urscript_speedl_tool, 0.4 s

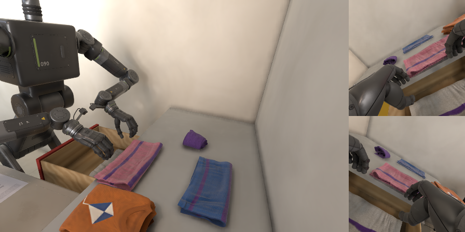R -247 484 664, 36 93 7, 90 -33 -29, 39, tips 15 20 124, 21 74 125, 4 74 126, -13 74 121, -27 76 109. L -196 484 826, 26 93 -26, -90 33 27, 39, tips 15 -20 125, 21 -74 125, 4 -74 125, -13 -74 122, -27 -76 109. Base. Camera 1304, 4 40 92, 100 -9 0

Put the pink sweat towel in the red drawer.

speedl(in_tool([-0.037, 0.119, -0.049, 0.24, 0.00, 0.06]), a=5) # right
rq_move(151) # right
set_thumb([0.000, 0.000, 0.000]) # right
set_index([0.000, 0.000, 0.000]) # right
set_middle([0.000, 0.000, 0.000]) # right
set_ring([0.000, 0.000, 0.000]) # right
set_little([0.000, 0.000, 0.000]) # right
speedl(in_tool([0.051, -0.120, -0.033, -0.24, 0.01, -0.04]), a=5) # left
rq_move(152) # left
set_thumb([0.000, 0.000, 0.000]) # left
set_index([0.000, 0.000, 0.000]) # left
set_middle([0.000, 0.000, 0.000]) # left
set_ring([0.000, 0.000, 0.000]) # left
set_little([0.000, 0.000, 0.000]) # left
set_base([0.000, 0.000, 0.000])
